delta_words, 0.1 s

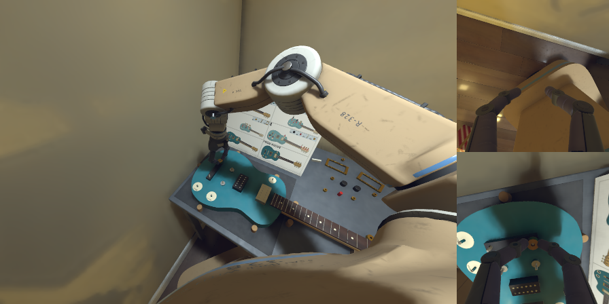R -35 510 402, 0 100 0, 68 -1 74, 13, tips 0 -15 145, 0 15 146. L -319 914 -166, 0 100 0, 22 0 98, 40, tips 0 28 146, 0 -28 147. Base. Head -20 49. Camera 1344, 0 75 66, 100 0 0

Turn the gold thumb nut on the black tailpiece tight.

R up 1 cw 12 close 13t500519491i500471485 L right 0 open 1t500500500i500500500 B500500500
